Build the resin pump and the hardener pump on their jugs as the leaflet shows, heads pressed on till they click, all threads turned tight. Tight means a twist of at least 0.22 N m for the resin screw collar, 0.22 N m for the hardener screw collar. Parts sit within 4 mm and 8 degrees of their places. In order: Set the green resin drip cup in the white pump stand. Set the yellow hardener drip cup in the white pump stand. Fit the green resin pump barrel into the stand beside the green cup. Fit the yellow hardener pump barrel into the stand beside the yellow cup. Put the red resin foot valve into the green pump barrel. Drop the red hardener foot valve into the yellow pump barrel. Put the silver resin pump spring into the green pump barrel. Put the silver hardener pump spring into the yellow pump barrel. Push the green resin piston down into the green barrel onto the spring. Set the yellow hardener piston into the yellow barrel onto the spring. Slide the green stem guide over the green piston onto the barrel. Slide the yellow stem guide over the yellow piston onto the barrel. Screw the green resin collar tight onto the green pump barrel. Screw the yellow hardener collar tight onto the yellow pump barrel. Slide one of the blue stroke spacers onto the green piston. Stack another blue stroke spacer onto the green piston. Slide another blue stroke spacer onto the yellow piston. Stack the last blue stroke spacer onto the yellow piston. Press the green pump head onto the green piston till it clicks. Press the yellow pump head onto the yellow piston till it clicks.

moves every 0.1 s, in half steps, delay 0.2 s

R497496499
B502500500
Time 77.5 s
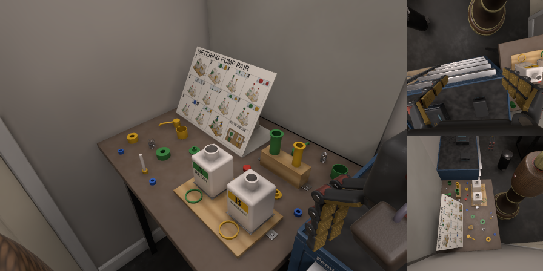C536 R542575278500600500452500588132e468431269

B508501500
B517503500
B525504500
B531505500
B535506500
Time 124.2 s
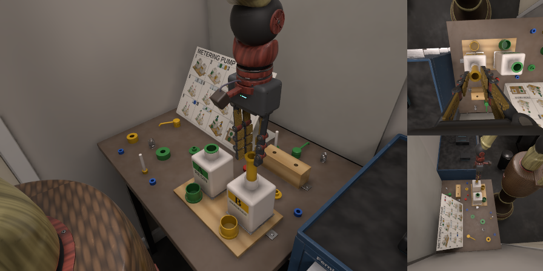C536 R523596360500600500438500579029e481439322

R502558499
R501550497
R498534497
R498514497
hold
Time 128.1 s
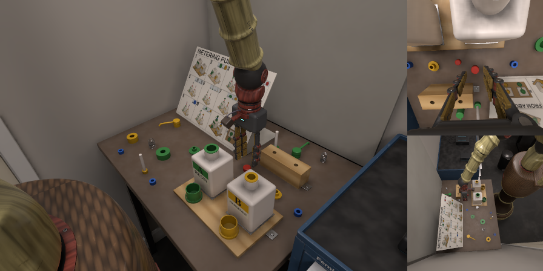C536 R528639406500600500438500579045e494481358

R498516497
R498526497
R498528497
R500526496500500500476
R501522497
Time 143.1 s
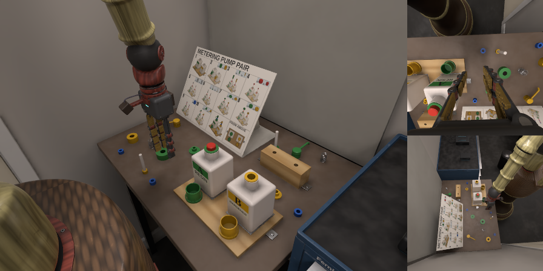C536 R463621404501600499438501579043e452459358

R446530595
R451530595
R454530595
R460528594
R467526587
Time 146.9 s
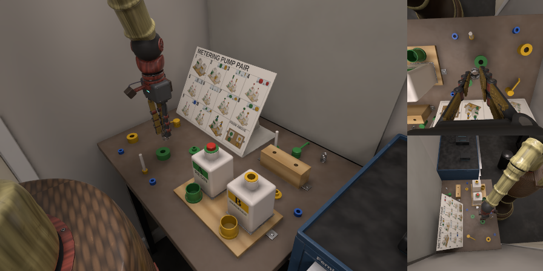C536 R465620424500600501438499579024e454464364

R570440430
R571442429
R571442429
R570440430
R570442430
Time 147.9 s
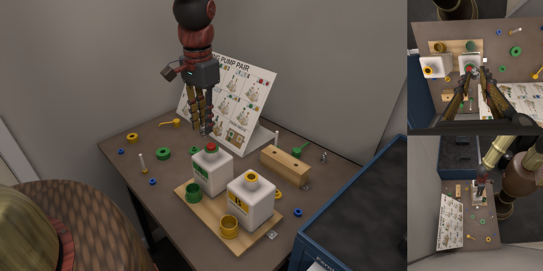C536 R499597392500600501438499579024e469442337

hold
hold
hold
hold
hold
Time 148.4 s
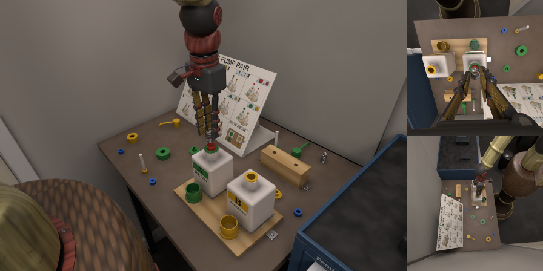C536 R500599391501600500438500579024e470443338

R502506499
R500514500
R499516498
R499512498
R501512497
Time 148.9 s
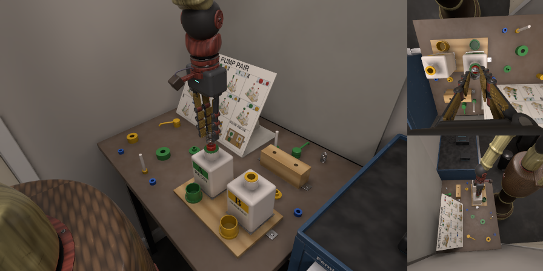C536 R500602391500600500438500579024e471445339

R500512496
R500512496
R498512497
R498514497
R498512497
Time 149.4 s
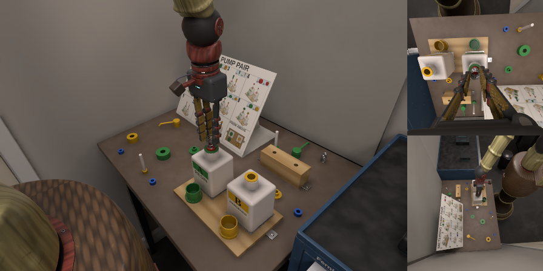C536 R501605391500600500438500579024e472447341

R500510496
R500508496
R498506497
hold
hold
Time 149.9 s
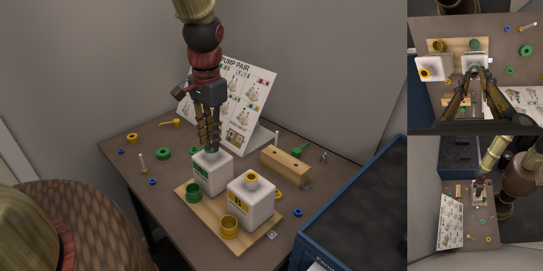C536 R501608391500600500438500579024e473449342

hold
R500504496
R500512496
R500516496
R499514498
R499508498
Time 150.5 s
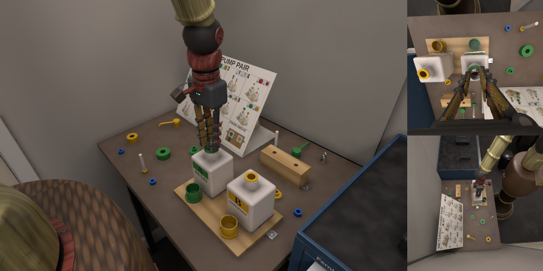C536 R500610391500600500438500579024e473451344

hold
hold
R499506498500500500513
hold
hold
hold
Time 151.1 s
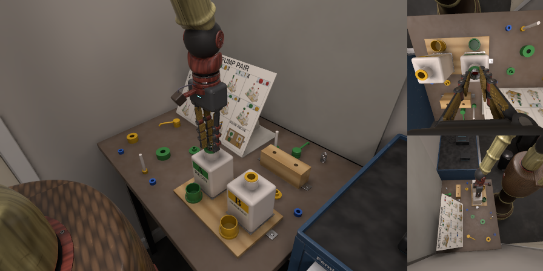C536 R501611391500600500438500579024e474451344

hold
hold
hold
hold
hold
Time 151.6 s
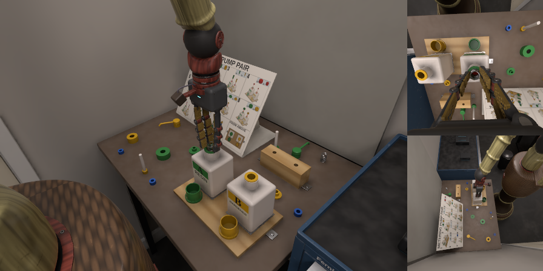C536 R500611391500600500438500579036e474451344

hold
R501486497500500500497
R506468498
R530460514502500499497
R558468528
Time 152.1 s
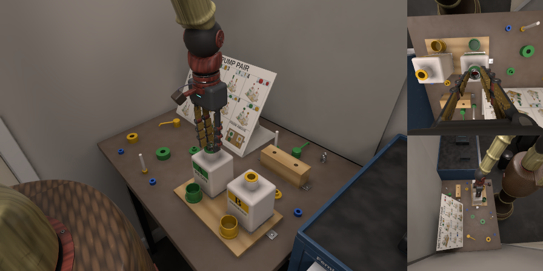C536 R501609391500600499438501579037e473450343

R581492539
R592516544
R595532542
R596534539
R596534532
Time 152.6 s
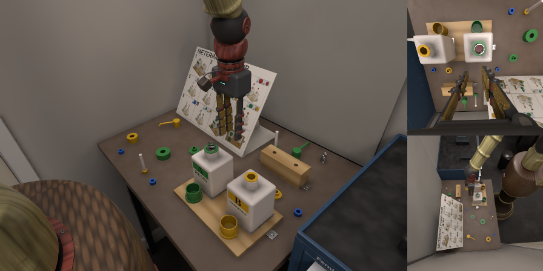C536 R520609401500600500438500579034e483456347

R595532528
R598532524502500499500
R599534523
R602536519
R599536515
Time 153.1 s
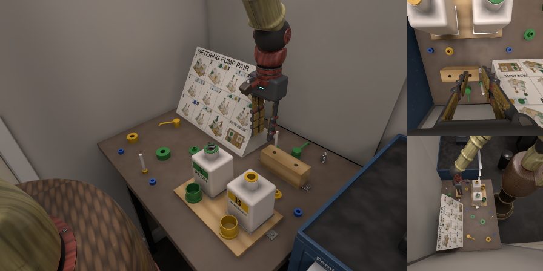C536 R545618408499600500438500579034e498473352

R602532512
R600532508
R601534503
R600534501
R598532498
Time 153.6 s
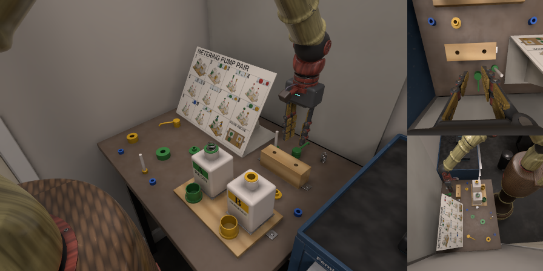C536 R571628412499600499438500579034e512492354

R589528496
R567522493
R543512494
R519502497
R505496497
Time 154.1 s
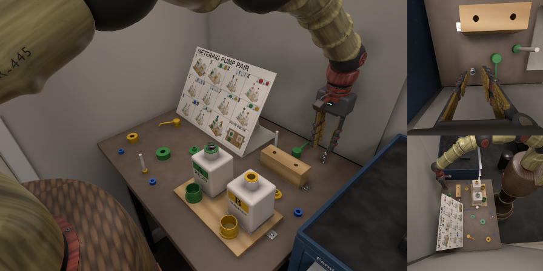C536 R590635411499600500438500579034e521510352

hold
hold
hold
R500510496
R498522494
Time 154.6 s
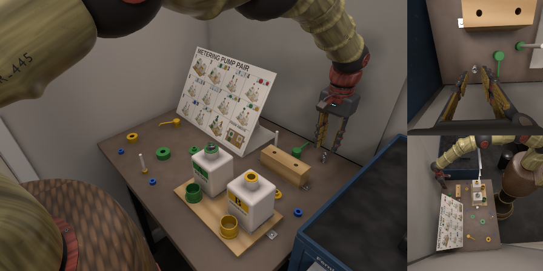C536 R591635411500600500438500579034e521511352

R496532493
R498528497502500499479
R498524497
R498520497
R498508497500500500500
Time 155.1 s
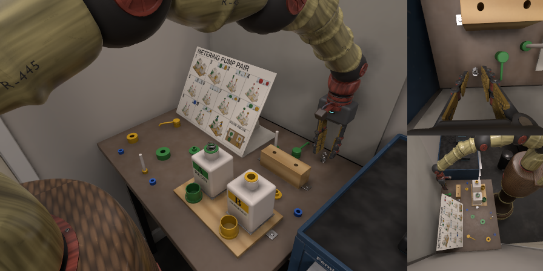C536 R591643411500600500438500579034e522517352

R498500497
hold
hold
hold
hold
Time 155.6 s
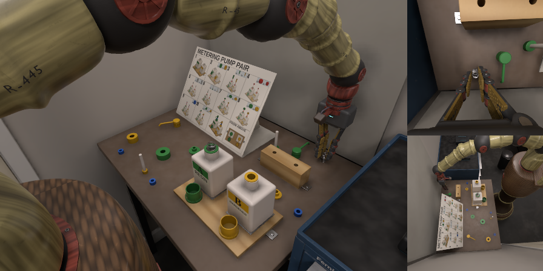C536 R591644411500600500438500579016e522519352

R498496497500500500496
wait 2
R497474495
R492452491
R474428478
R449424461
R429426448
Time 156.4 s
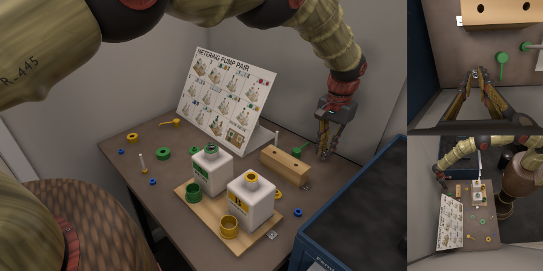C536 R589637409500600500438500579016e521509351

R419434440
R415446436
R416450435
R415452436
R415450436
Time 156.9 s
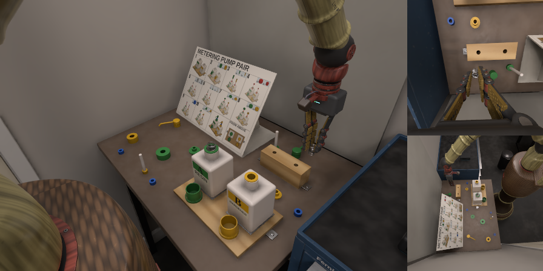C536 R570622395501600501438500579016e511479345

R414450434
R414450434
R414450434
R415450436
R415452436
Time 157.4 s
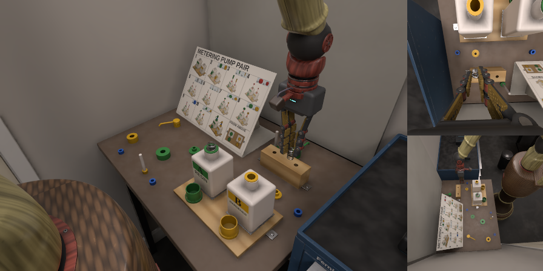C536 R549611380501600501438500579016e499458335

R415452436
R418456438
R423462442
R442482456
R462500470
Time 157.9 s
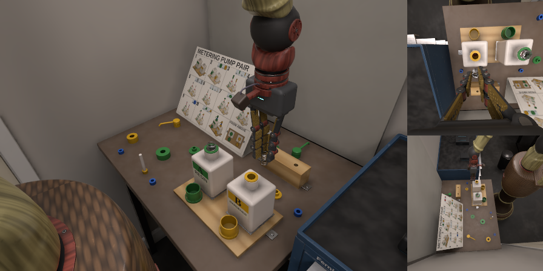C536 R528600365501600501438500579016e485443324

R484508486
hold
hold
hold
hold
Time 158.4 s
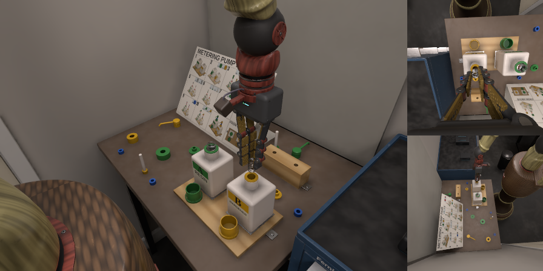C536 R524601361500600500438500579016e483442323

hold
R499512498
R500524500
R499528498
R502520499
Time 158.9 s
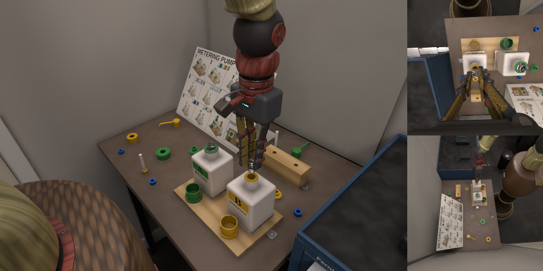C536 R523603361500600500438500579016e484444324

R500514496
R500510496
R498506497
hold
hold
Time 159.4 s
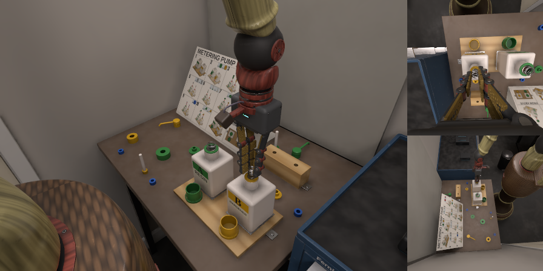C536 R524608361500600500438500579016e486446326

hold
R501504497
R501510497
R500514496
R499512498
R499506498
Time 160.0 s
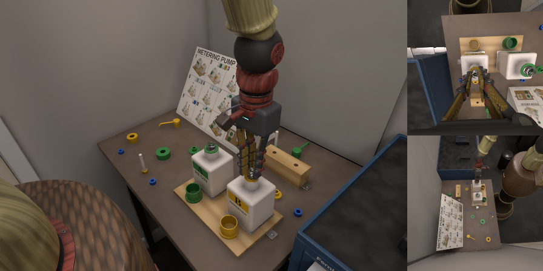C536 R524610361500600500438500579016e487448327

hold
hold
R498500497500500500513
hold
hold
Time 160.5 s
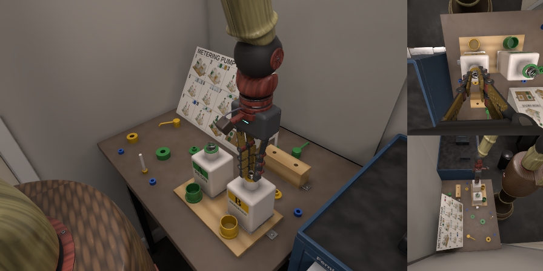C536 R524611361500600500438500579016e488449328

hold
hold
hold
hold
hold
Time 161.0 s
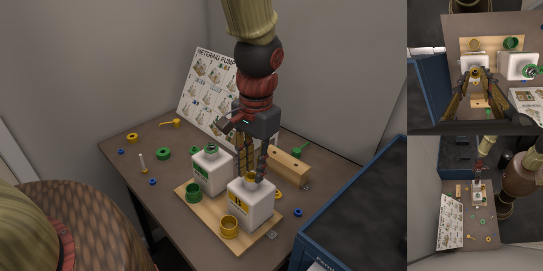C536 R524611361500600500438500579029e488448328

R504486507500500500505
R511474521
R529478553
R542496578
R552512595
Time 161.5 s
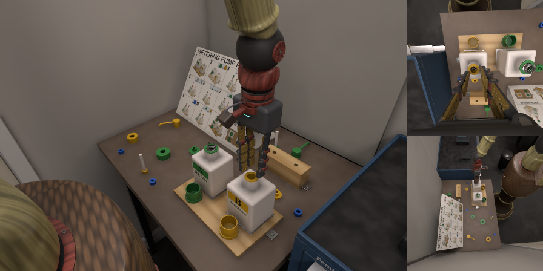C536 R526608366500600500438500579030e487448329

R557516601
R556516600
R553514596
R552514597
R552514597
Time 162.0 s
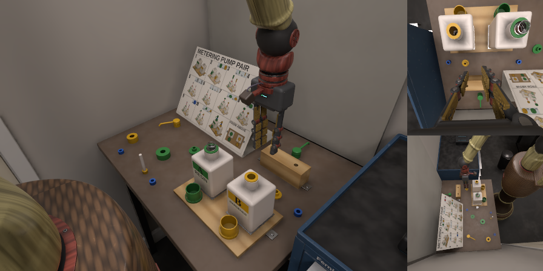C536 R540612391500600499438500579034e495461342

R555516598
R555518598
R552520595
R547522586
R533524560
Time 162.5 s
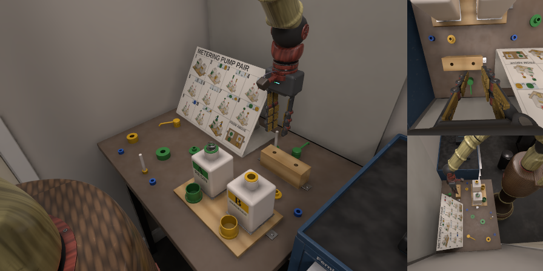C536 R554617417499600499438501579034e501479355

R519524533
R506514510
hold
hold
hold
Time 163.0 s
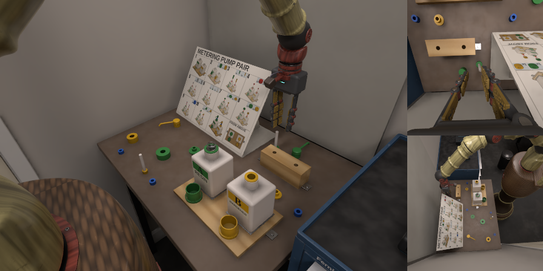C536 R559622426500600500438500579034e504490360

hold
R499512506504500502500
R497524511508500505500
R497532511509500506500
R498526508
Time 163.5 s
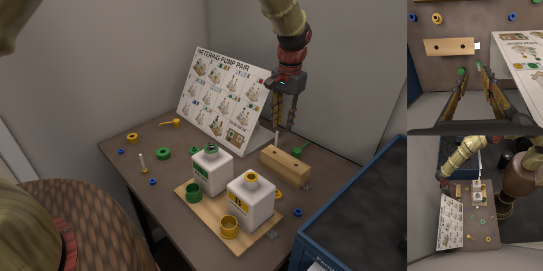C536 R558625427498600502438498579034e505492361

R497526502504500502500
R494524499
R496520498
R499516498
R500510500
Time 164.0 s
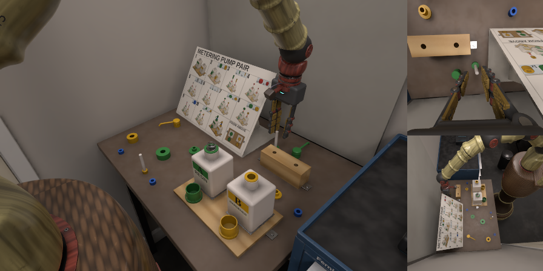C536 R558633429496600505438494578034e506498361

R499506498
hold
hold
R500494496500500500466
R500496496
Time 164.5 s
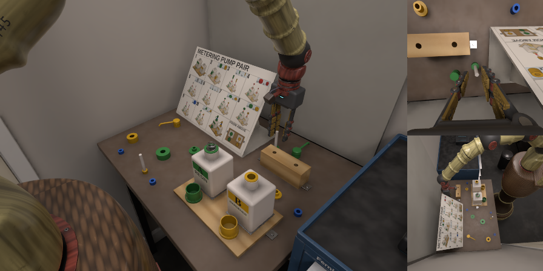C536 R558635429496600505438494578034e506500362

hold
hold
hold
hold
hold
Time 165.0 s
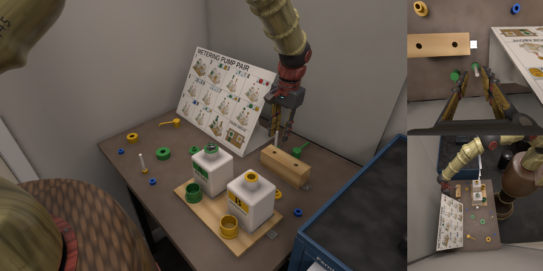C536 R558635429496600505438494579027e506500362

hold
hold
hold
hold
hold
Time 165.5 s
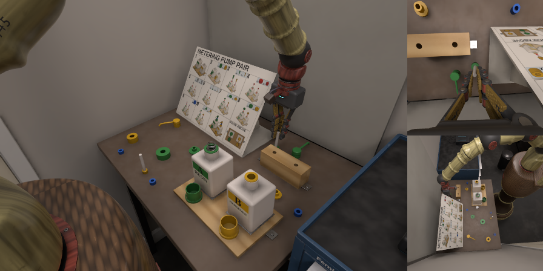C536 R558635429496600505438494578009e506500362

hold
hold
R498488497
R500480496
R502468492498500497500
R506462487495500496500
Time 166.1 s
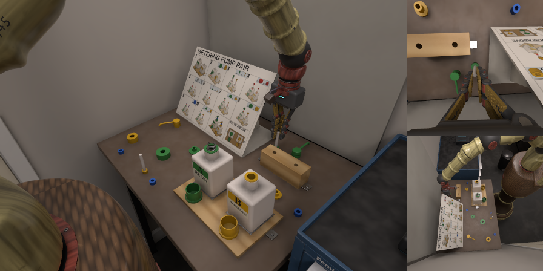C536 R558634429496600505438494578008e506499361

R511454484494500494500
R510454482492500495500
R503452482
R489448486
R467438478
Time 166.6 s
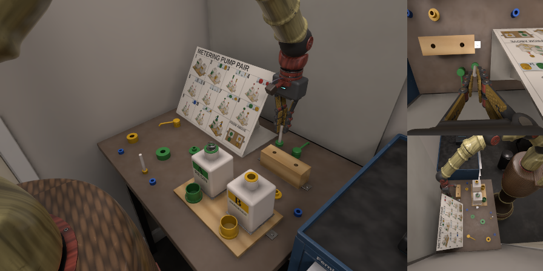C536 R560625426500600501438500579008e505491360

R445432466
R427432456
R420438451
R417444451
R416448449
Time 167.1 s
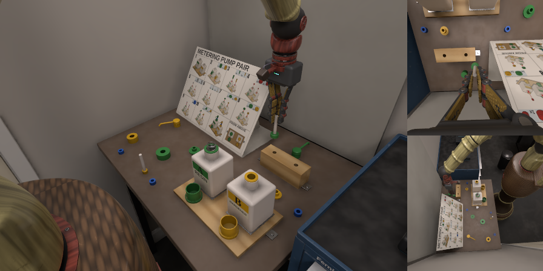C536 R549610419501600501438500579008e496471354

R416450449
R416448449
R416448449
R414446450
R413448448
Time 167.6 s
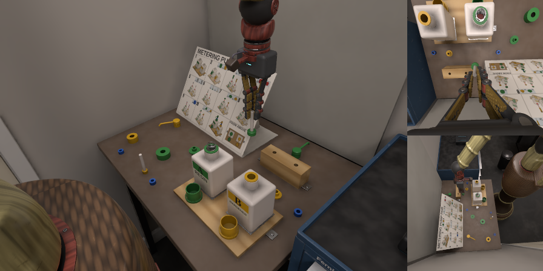C536 R528598407501600501438500579008e482452344

R414450450
R418464448
R424478454
R445500466
R470516483
